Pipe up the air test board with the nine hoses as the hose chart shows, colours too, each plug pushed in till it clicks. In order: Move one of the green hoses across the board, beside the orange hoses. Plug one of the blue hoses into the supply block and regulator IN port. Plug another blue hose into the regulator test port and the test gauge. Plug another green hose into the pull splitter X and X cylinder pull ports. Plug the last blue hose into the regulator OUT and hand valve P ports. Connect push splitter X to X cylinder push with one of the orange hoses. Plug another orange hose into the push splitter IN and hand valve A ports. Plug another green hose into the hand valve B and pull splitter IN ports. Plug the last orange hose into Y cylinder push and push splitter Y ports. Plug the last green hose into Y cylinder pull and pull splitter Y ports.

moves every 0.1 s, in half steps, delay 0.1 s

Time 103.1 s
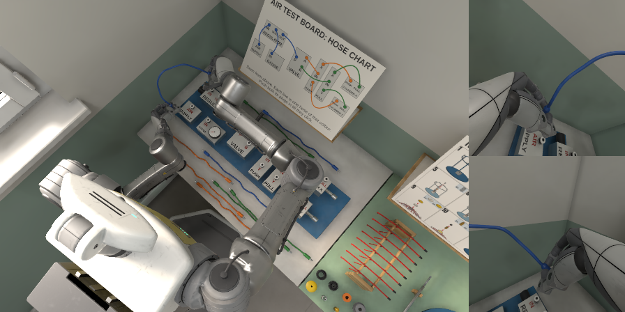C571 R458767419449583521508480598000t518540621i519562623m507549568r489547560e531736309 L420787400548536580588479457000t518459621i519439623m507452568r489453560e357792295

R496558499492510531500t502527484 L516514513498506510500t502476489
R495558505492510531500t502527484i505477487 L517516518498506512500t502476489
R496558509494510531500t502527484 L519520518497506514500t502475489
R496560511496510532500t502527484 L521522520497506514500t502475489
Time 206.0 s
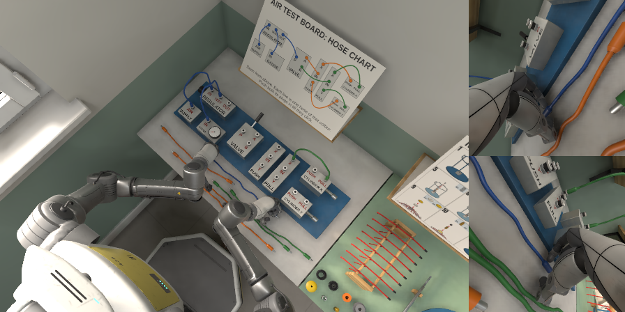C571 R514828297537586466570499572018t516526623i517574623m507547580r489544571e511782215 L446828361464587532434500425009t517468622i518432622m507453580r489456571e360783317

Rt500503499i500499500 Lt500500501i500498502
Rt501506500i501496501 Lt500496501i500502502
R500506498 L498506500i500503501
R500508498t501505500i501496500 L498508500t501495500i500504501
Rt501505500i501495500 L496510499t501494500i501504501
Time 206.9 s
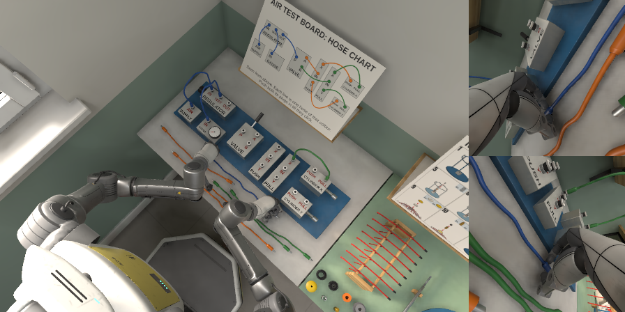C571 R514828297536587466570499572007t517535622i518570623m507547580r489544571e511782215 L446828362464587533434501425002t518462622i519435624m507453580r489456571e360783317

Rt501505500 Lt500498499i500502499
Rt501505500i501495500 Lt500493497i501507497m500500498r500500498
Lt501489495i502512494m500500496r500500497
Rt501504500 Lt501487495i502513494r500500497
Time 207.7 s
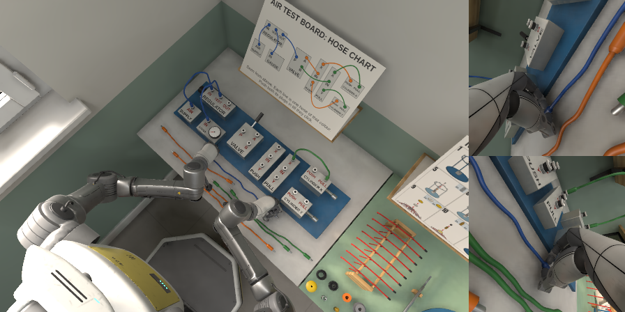C571 R514828297536587466570499572000t518542622i518568624m507547580r489544571e511782215 L446828362464587533434501425000t518460621i519436622m507453575r489456567e360783317

Rt501512496m500500497r500500497 Lt501488496m500500497r500499497
Rt501512496i502488496m500500497r500500497 Lt501488496m500500497r500499497
Rt501512496m500500497r500500497 Lt501488496m500500497r500499497
Rt501511496m500500497r500500497 Lt501488496m500499498r500499498
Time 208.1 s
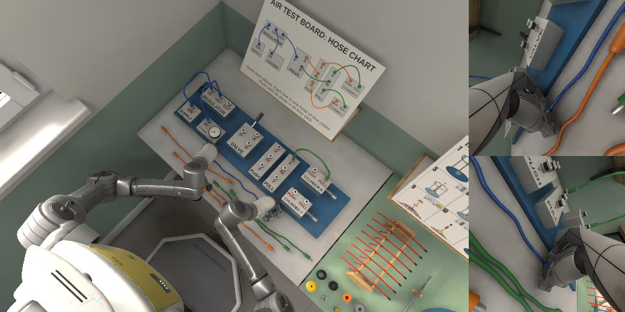C571 R514828297536587465570500572000t519543621i518567622m507547575r489544567e511782215 L446828362464587533434501425000t518459621i519436622m507453571r489455563e360783317

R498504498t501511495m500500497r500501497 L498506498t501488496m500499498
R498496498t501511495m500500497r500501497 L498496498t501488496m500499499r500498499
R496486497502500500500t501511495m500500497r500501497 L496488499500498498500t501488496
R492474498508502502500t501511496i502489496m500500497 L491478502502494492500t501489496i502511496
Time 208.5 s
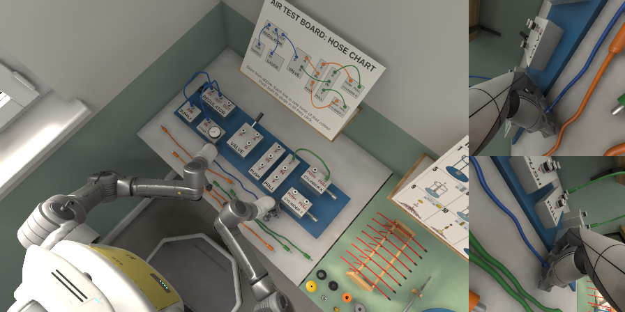C571 R514828297536587465570500572000t518543621i518566623m507547571r489545563e511782215 L446828362464588532434500425000t518459622i519436622m507452568r489454561e360783317

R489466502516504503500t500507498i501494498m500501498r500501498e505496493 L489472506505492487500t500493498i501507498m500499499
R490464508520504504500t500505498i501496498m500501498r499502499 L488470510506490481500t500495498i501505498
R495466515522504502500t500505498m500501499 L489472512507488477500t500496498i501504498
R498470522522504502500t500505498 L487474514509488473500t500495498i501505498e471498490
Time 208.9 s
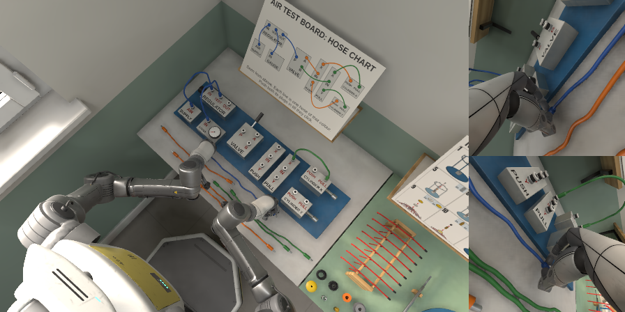C571 R512822298534590473571495570000t518543622i518566623m507548568r489546560e512782213 L444823363470590532438508422000t518458622i519438623m507451567r489453560e357783315

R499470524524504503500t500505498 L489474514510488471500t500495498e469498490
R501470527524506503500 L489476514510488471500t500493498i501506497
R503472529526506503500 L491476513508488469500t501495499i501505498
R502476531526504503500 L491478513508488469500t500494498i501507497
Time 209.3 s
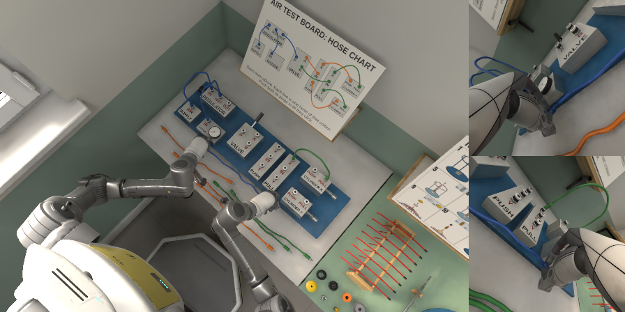C571 R512816304531594487574485566000t518543622i519567623m507549567r488547560e512782213 L443818366485592536448523418000t518458622i519438623m507451567r489453560e351783313

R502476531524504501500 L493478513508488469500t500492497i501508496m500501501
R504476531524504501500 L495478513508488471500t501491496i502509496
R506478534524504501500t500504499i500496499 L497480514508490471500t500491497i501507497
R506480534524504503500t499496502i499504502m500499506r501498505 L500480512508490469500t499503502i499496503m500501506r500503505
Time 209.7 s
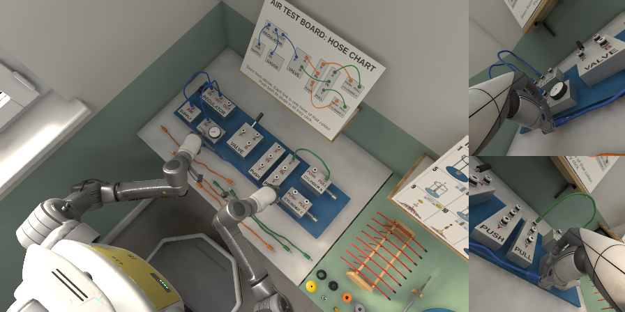C571 R513811312529596503576475560000t519547620i519562621m507549567r488547560e511782214 L442814370502592540462537415000t519454621i520442621m507452568r489453560e346784308

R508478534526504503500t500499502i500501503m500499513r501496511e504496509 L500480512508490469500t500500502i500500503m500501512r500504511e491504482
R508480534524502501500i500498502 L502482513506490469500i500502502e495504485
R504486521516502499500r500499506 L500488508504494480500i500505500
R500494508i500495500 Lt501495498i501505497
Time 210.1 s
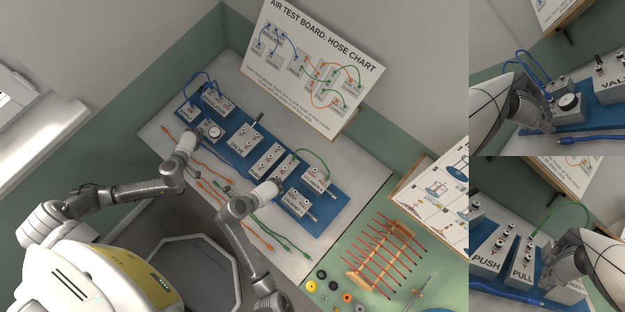C571 R514807320528594518578467553000t519546622i519563624m507547579r489543570e511782216 L443810373519588544478548415000t519455623i520441624m507453578r489457570e344785304

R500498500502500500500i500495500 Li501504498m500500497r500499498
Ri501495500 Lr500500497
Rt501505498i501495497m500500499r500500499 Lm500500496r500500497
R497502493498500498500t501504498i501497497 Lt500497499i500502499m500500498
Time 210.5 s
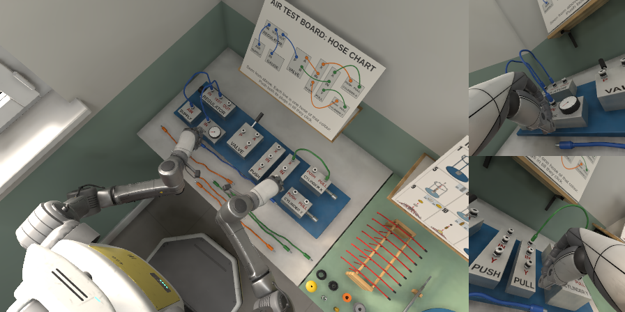C571 R514807321528594521578465551000t519546622i519559625m507547580r489543571e511782216 L443809373521587545480549415000t519454622i520442624m507453578r489456570e344785303

R489508484493500493500t500498499i500502498 Lt499504500i499497499m500500501r500500501
R487516475486500487500t498489500i499508500m499500501r500500501 Lt498512500i498490500m500501503r500500503
R489524471481502480500t498486500i499510500 Lt498514500i499488500m500501504r500500503
R493528474476502477500 Li499491500m499500502r500500502
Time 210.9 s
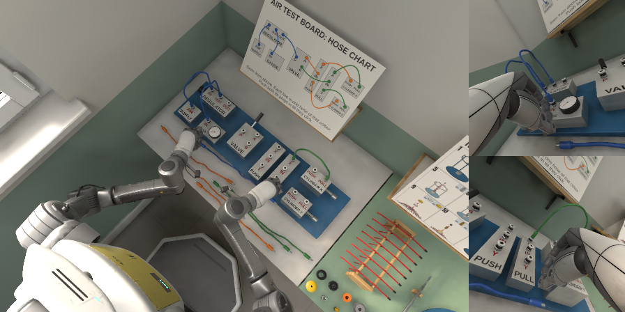C571 R513808319533593516577464553000t518543622i519561623m507547580r489543571e510782216 L443809373521587545480549415000t518459622i519438624m507453577r489457569e344785303

R494528476472504478500t499495500i499504500 Lm499499502
R498524481471504480500e492498529
R498520481471504482500
R499516485472504486500
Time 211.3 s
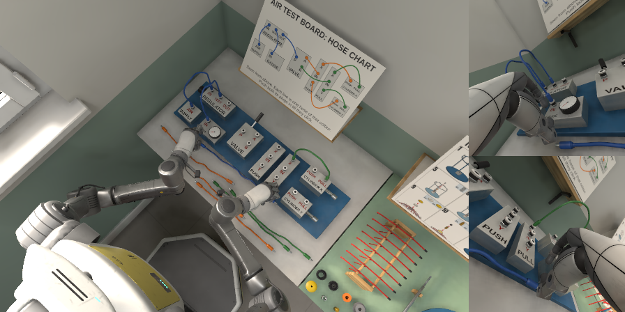C571 R513813314546589501572462558010t517532622i518569623m506547580r489543572e507783219 L443809373521587545480549415011t516469622i518429624m506453580r489457571e344785303

R498514487475504491500
R500512492479504492500e477506516
R499514494483502493500e471510511
R499514496489502496500e476508508
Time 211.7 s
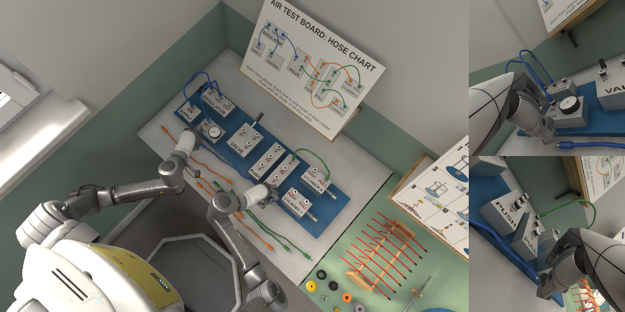C571 R513817310554582482570467563010t517532622i518569623m506547580r489543572e504783223 L443809373521587545480549415012t516469623i518429624m506453580r489457571e344785303

R500508498
hold
R500500498
hold
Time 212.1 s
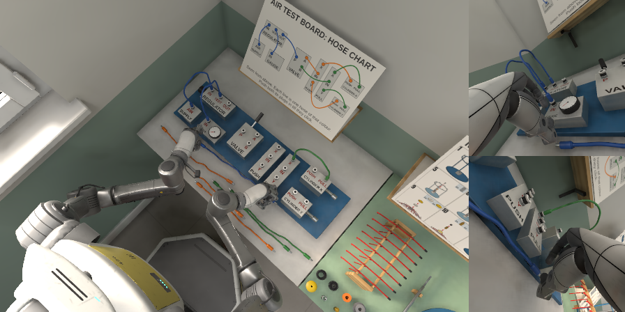C571 R513819310556580477570469564010t517532622i518569623m506547580r489543572e501784224 L443809373521587545480549415012t516469623i518429624m506453580r489457571e344785303

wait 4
L501496496
hold
hold
hold
R502508500500498500500
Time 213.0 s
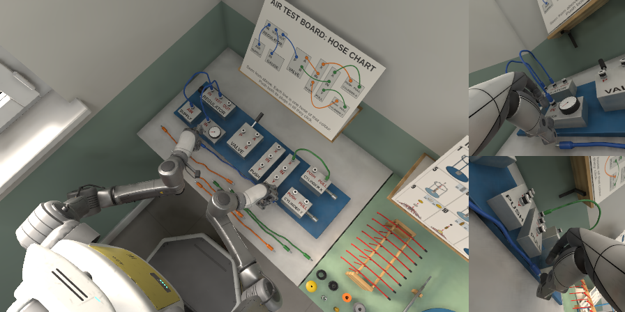C571 R513819310556580477570469564010t517532622i518569623m506547580r489543572e501784224 L443809373521587545480549415012t516469623i518429624m506453580r489457571e344785303

R504516503
R506522503
R506524503
R504520503
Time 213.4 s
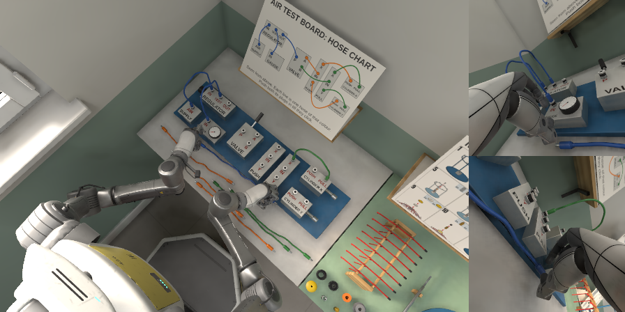C571 R514823311556580478570469565010t517532622i518569623m506547580r489543572e501784224 L443809373521587545480549415012t516469623i518429624m506453580r489457571e344785303

R502512500
R500504500500498500500
hold
hold
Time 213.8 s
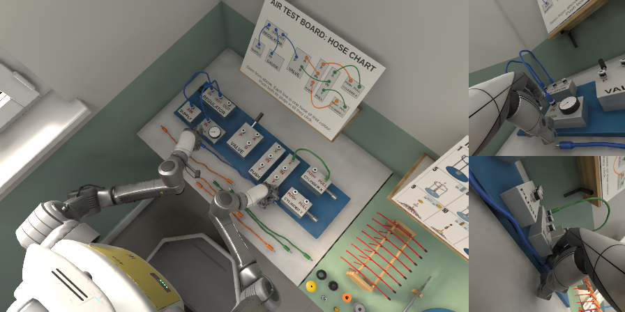C571 R514825311556580478569469565010t517532622i518569623m506547580r489543572e500785225 L443809373521587545480549415012t516469623i518429624m506453580r489457571e344785303

Rt500501500i500499500
R500500498t501504500i501496500
hold
Rt500504500i500495500
Rt500504501i500495500
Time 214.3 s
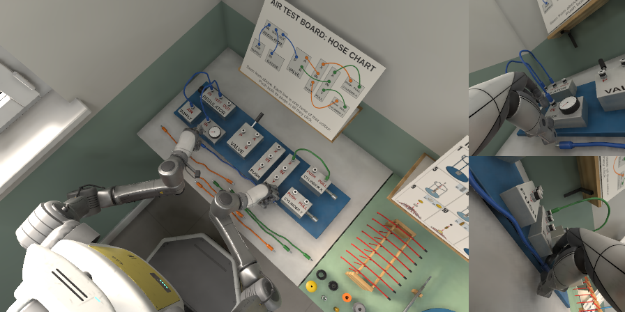C571 R514825311556580478569469565006t517536622i519568624m506547580r489543572e501785224 L443809373521587545480549415012t516469623i518429624m506453580r489457571e344785303

Rt500504501i500495500
Rt501504500i501494499
Rt500501499i500496499
Rt501511496i502488494m500500499r500500498
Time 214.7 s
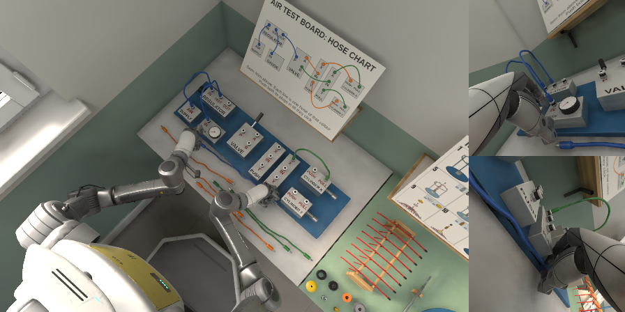C571 R514825311556580478570469565001t518539623i518565625m506547580r489543572e501785224 L443809373521587545480549415012t516469623i518429624m506453580r489457571e344785303

Rt502521491i504479488m500500496r500500497
Rt503528486i506473482r500500497
Rt503526487m500500497r500500497
Rt503526487i505473483m500500497r500500497
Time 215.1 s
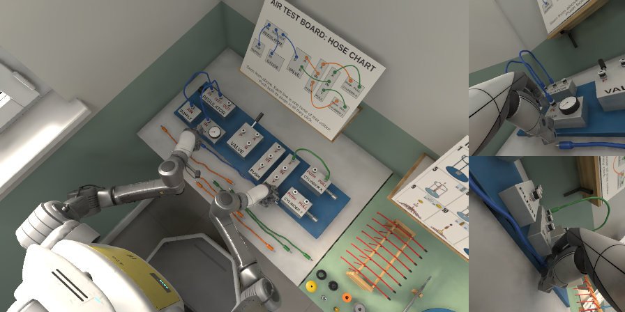C571 R515825311556580478570469565000t518542622i520564624m506547577r489543569e501785224 L443809373521587545480549415012t516469623i518429624m506453580r489457571e344785303

Rt503526486m500500497r500500497
Rt503527486m500500497r500500497
R498496500t503527486m500500497r500501497 L499498496
R494484497500498498500t503527486m500500497r500501497 L487498483500498498500
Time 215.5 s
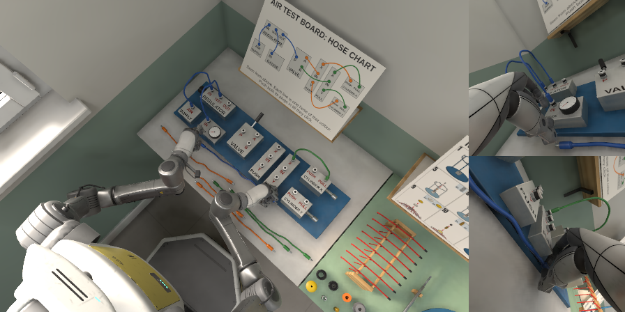C571 R514826311556580478570469565000t518541622i519564623m507547573r489543565e501785224 L443809373521587545480549415012t516469623i518429624m506453580r489457571e344785303

R491466494501496494500t503527486m500500497r500501497 L472500468499496496500
R483446491503490486500t503527486m500501497r500501498 L456500453500494490500
R478436490504486480500t503524487i505476485e497504483 L450500443499492485500e452498442
R473436493507482475500t503527486i506473483r500502499e483512474 L456502445499490484500e458498443
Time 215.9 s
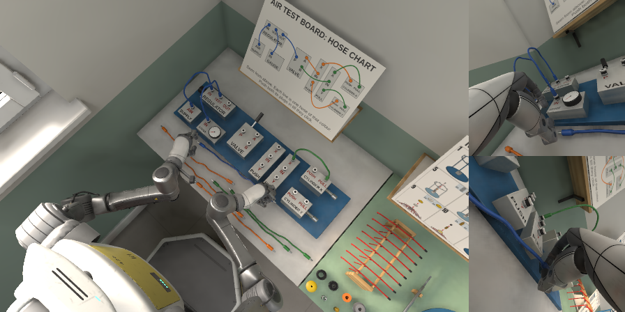C571 R512818310562577482564464568000t518541622i519564624m507548569r489545561e502784223 L437809366524586545485549414012t516469623i518429624m506453580r489457571e339786297

R470440496508478469500t503527486e488510477 L464502454500490482500
R472448499508478467500t503527486e501504484 L474504466500490482500
R475452503511478465500t503527486e501504484 L481504474498488481500
R475456505511478465500t503527486e504500489 L486504479498488481500
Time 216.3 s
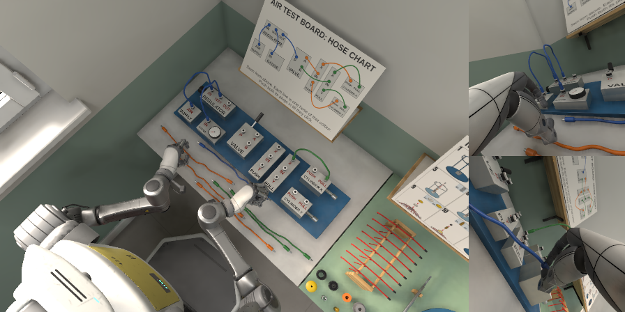C571 R507805311578563496545449573000t518541622i519564624m507548568r489547560e500786219 L430810358531583547498550413012t516469623i518429624m506453580r489457571e331785285

R473456505509478465500t503527486i506474483 L487502481498488481500
R475454505507480465500t503527485 L489504486500488482500
R474452509507480465500t503527485 L490506488498488479500
R471446513505480464500t503527485 L492506490498488477500
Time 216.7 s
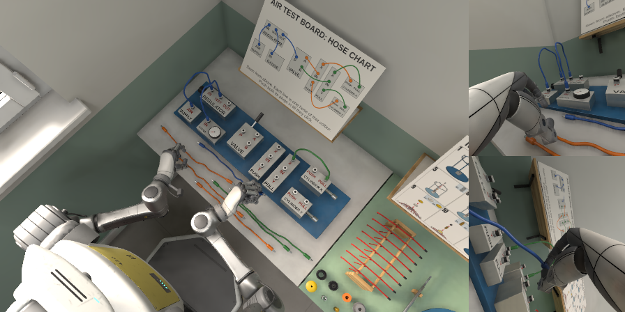C571 R502795313590542512519437575000t518541622i519564624m507548568r489547560e503785218 L428811355538579548512548413012t516469623i518429624m506453580r489457571e330786277

R471440515503482464500t503527485 L490506490497486475500
R468430520501482465500t503527485e532476535 L490508490495484475500
R467422524496484467500t503527485e530474543 L492508490495482475500
R464420528493486472500t503527485e522476545 L495508493495482475500
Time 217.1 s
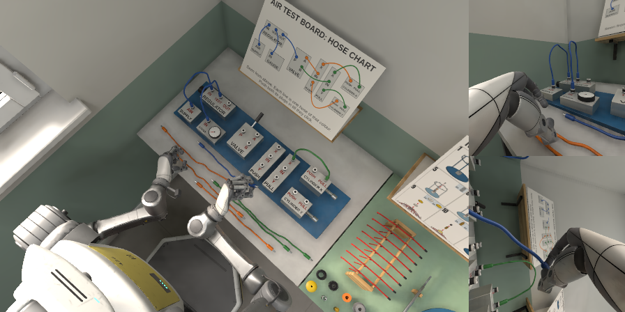C571 R495781317595518525493434575000t518541622i519564624m507548568r489547560e508781223 L426812353547573550529541414012t516469623i518429624m506453580r489457571e331786270

R463422532490490478500t503527485e511478547 L497506493494482476500
R460422537487492483500t503527485e500480551 L500506492494482476500
R459422541486494487500t503527485e491482555 L502506492494482478500
R457426543483494493500t503527485e482484560 L508504491494484478500
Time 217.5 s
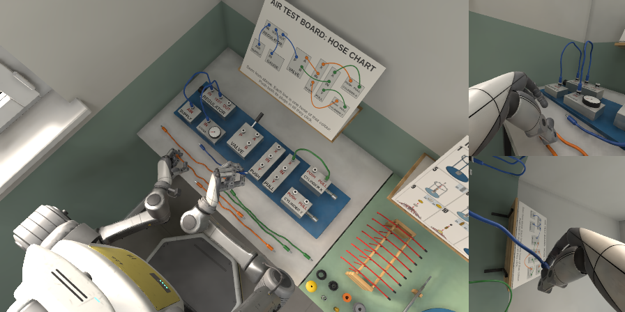C571 R487765325595506531478443579000t518541622i519564624m507548568r489547560e511777232 L426813352552566554547531417012t516469623i518429624m506453580r489457571e335788263

R456430547482496497500t503527485e473482564 L512502490494484480500
R454432550480498498500t503527485e462482568 L514500491493484482500
R453434552479498502500t503527485e454480570 L516498491493484482500e529508497
R453434554479498504500t503527485e449478574 L518496489493484482500e522508514
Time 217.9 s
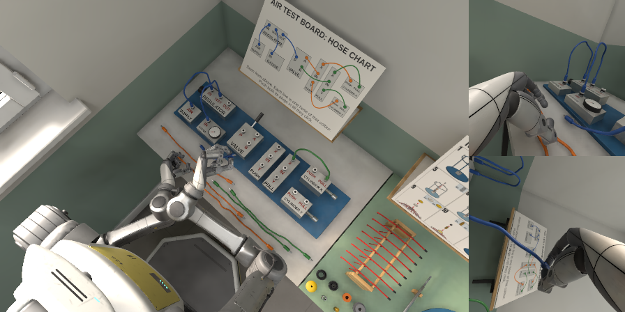C571 R478751335595508532475455586000t518541622i519564624m507548568r489547560e505773246 L429814351555561557560519422012t516469623i518429624m506453580r489457571e341789258

R454434556480498506500t503527485e449468576 L518496489493484484500e520508524
R457434555480498506500t503527485e454456579 L520494490495484485500e522508523
R459434551482498507500t503527485e468442581 L520494490494486487500e527508509
R467438546485498505500t503527485e484428580 L518494489496488489500e529508496
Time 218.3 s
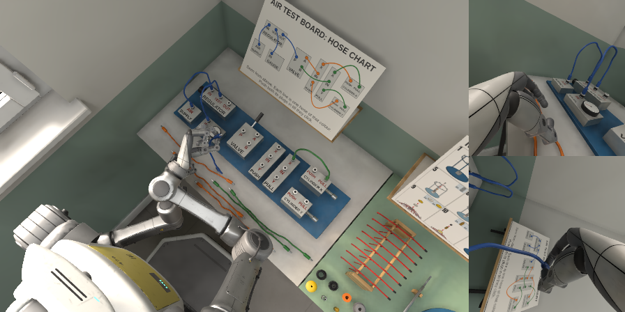C571 R469738347594516530476467591000t518541622i519564624m507548568r489547560e495767261 L433813349555557561570508429012t516469623i518429624m506453580r489457571e345791262

R474442540489498506500t503527485e498420573 L516494491496490491500
R482450529493498505500t503527485e507426558 L511494494498494491500
R488456522495498503500t503527485e510438543 L509496496497496493500
R493466515t503525487i505476485m500501499e508452530 L505496495499496496500
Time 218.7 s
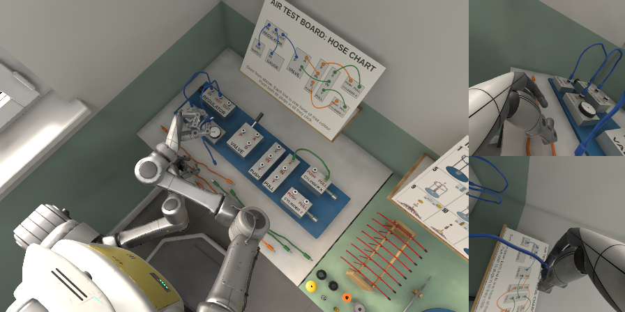C571 R464728355593521530476473593000t518541622i519564624m507548568r489547560e493751276 L436812348555555563574502433012t516469623i518429624m506453580r489457571e351792260

R496472509500498500500t503523489i505478487e508466520
Rt501517492i503483491m500501498r499500499e506482509 L503498496
R500492498500498500500t501513495i502487494
Rt501513494m501500500
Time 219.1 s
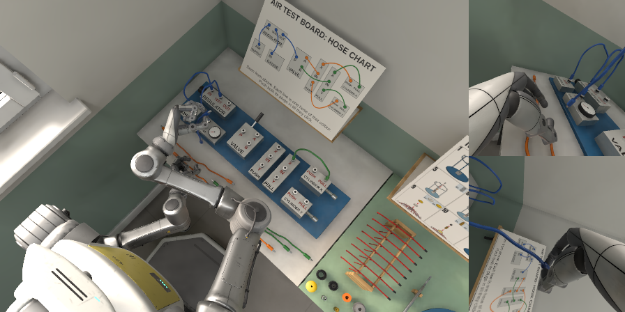C571 R463723358593521530476474593000t518541622i519564624m507549567r489547560e494744281 L436812348555554563576500434012t516469623i518429624m506453580r489457571e352792260

Rt501513494
Rt501513494m500499501
Rt501513495r501500501
Rt501513495
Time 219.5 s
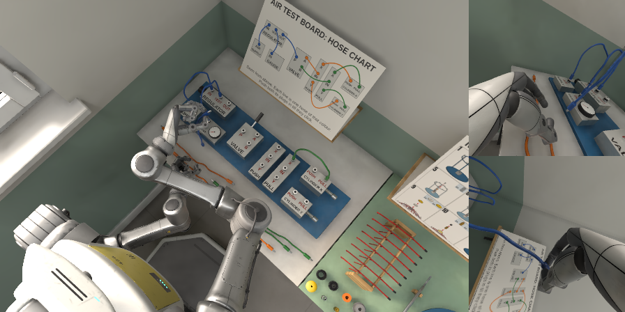C571 R463723358593521531475474593000t518541622i519564624m507549567r488547559e494744281 L436812348555554563575500434012t516469623i518429624m506453580r489457571e352792260

Rt501513495
Rt501513494
Rt501513494
Rt501513494
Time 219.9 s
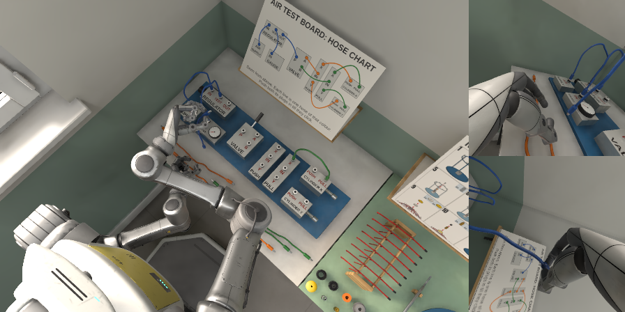C571 R463723358593521531475474593000t518541622i519564624m507548567r489547560e494744281 L436812348555554563575500434012t516469623i518429624m506453580r489457571e352792260

Rt501513495
Rt501513495
Rt501513494
Rt501513494
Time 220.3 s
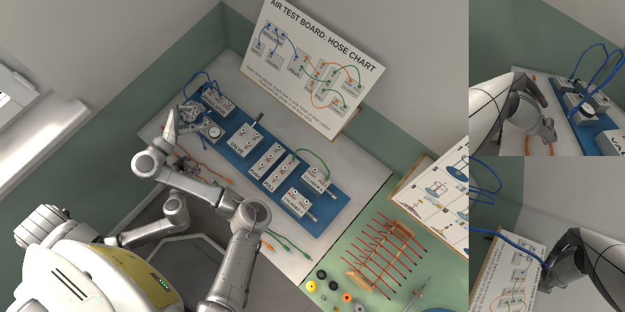C571 R463723358593521531475474593000t518540622i519563624m507548567r489547560e494744281 L436812348555554563575500434012t516469623i518429624m506453580r489457571e352792260

Rt501513494
Rt501513495i502488494
Rt501513495
Rt501513495
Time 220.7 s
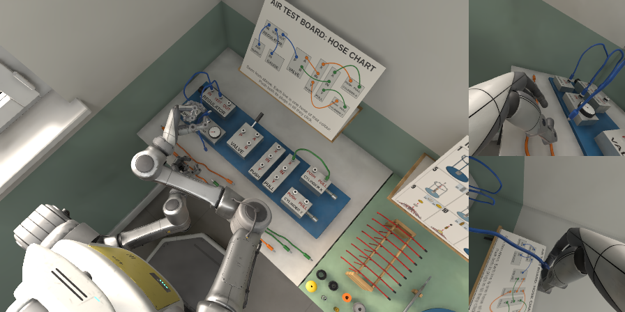C571 R463723358593521531475474593000t518540622i519564624m507548567r489547560e494744281 L436812348555554563575500434012t516469623i518429624m506453580r489457571e352792260

Rt501513494
Rt501513494
Rt501513494
Rt501513495
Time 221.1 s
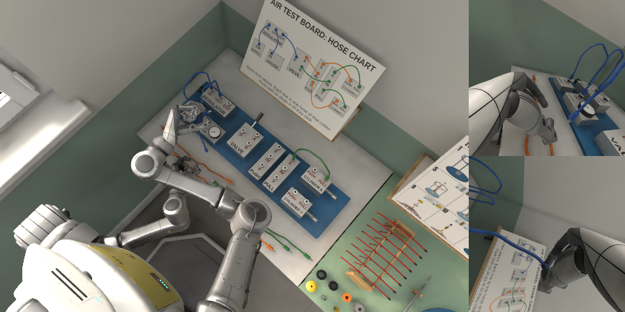C571 R463723358593521531475474593000t518540622i519564624m507548567r489547560e494744281 L436812348555554563575500434012t516469623i518429624m506453580r489457571e352792260

Rt501513495
Rt501513495
Rt501513495
Rt501513495
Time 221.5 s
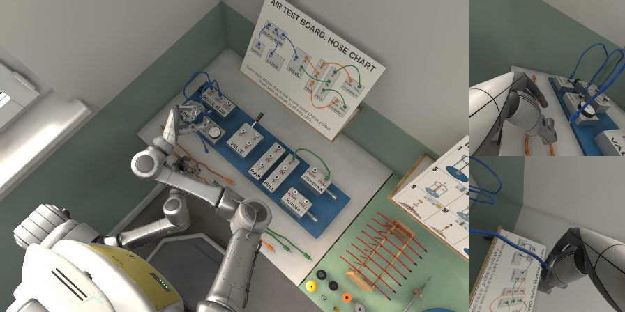C571 R463723358593521531475474593000t518540622i519563624m507548567r489547560e494744281 L436812348555554563575500434012t516469623i518429624m506453580r489457571e352792260

Rt501514494
Rt501514494
Rt501513494
Rt501513495
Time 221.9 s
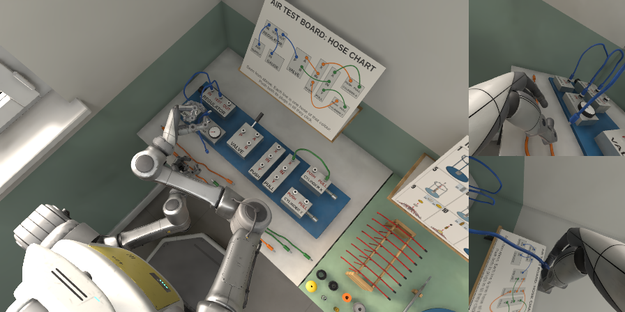C571 R463723358593521531475474593000t518540622i519564624m507548567r489547560e494744281 L436812348555554563575500434012t516469623i518429624m506453580r489457571e352792260

Rt501513495
Rt501513495
Rt501514494
Rt501514494
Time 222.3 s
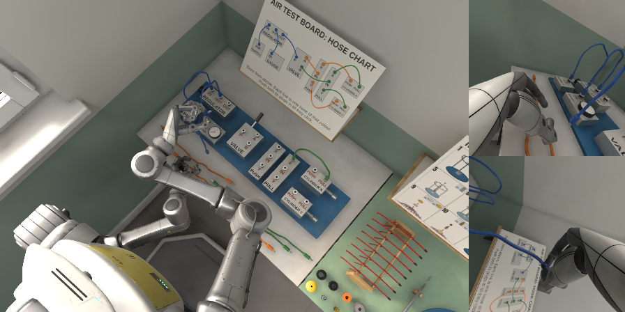C571 R463723358593521531475474593000t518540622i519564624m507548567r489547560e494744281 L436812348555554563575500434012t516469623i518429624m506453580r489457571e352792260

Rt501514495
Rt501513495
Rt501514494
Rt501514494
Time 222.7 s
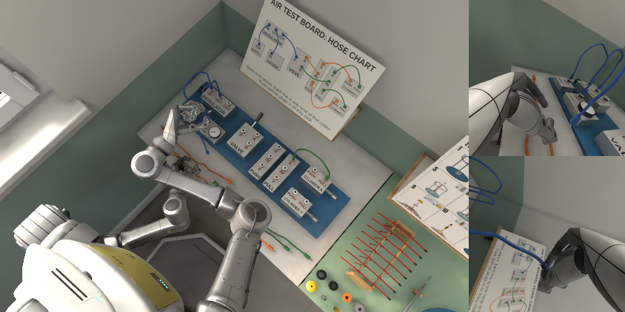C571 R463723358593521531475474593000t518541622i519564624m507548567r489547560e494744281 L436812348555554563575500434012t516469623i518429624m506453580r489457571e352792260

Rt501514494
Rt501513494
Rt501513494 Lt500499500i500501500
Rt501513495 L509500506
Rt501514495 L524502515
Rt501514495 L534504523500502498500
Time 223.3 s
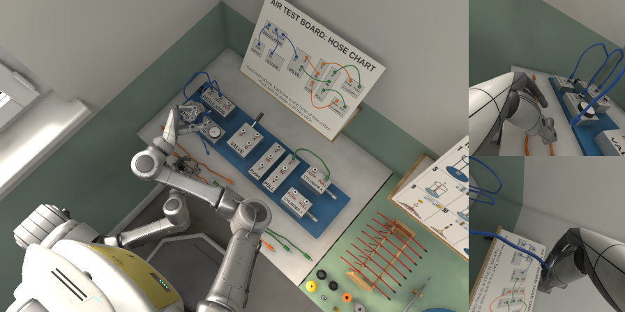C571 R463723358593521531475474593000t518540622i519564624m507548567r489547560e494744281 L436812348555554563575500434011t516469623i518429624m506453580r489457571e353793260

R500500498t501514494 L536506525
Rt501514494 L532504523
Rt501514494 L527504518
Rt501513494 L517502509
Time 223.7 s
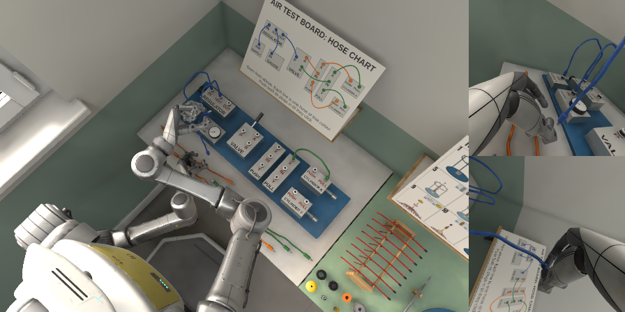C571 R463723358593521531475474593000t518541622i519564624m507548567r489547560e494744281 L444814353556554563575500434011t517468623i518429624m506453580r489457571e359794265

Rt501513494 L507498503
Rt501514495i502488495
Rt501514495
Rt501514494
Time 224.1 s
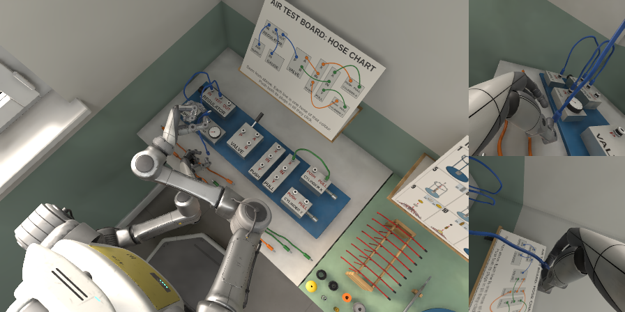C571 R463723358593521531475474593000t518541622i519564624m507548567r489547560e494744281 L446814355556554563575500434011t517468623i518429624m506453580r489457571e362794266

Rt501513494
Rt501513494
Rt501513494 L504500501503500496500
Rt501513494 L511504506508500491500
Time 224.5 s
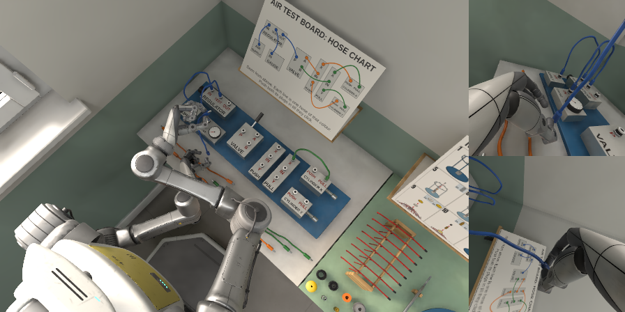C571 R463723358593521531475474593000t518541622i519564624m507548567r489547560e494744281 L446814355556554563575500434011t517468623i518429624m506453580r489457571e362794266

Rt501513494 L518504512507500493500
Rt501513494 L520502514505500497500e515502525
Rt501513494 L518498514
Rt501513494 L512498511
